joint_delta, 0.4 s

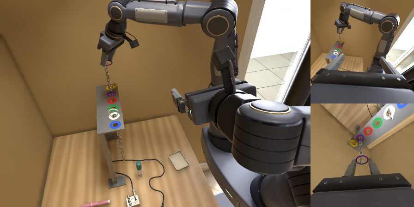R joints -53 27 -94 77 8 66 7, 475 -445 1262, 32 -30 -90, 68 73 0, 38. L joints -19 -1 -1 95 52 83 101, 315 15 1381, -17 -93 -33, -98 14 12, 110. Torso joints 577. Base. Camera 525 344 1645, -23 -75 -63, -95 32 -4

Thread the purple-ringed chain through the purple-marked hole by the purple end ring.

R547523553658534321479490 L500500500502500499498500 T501
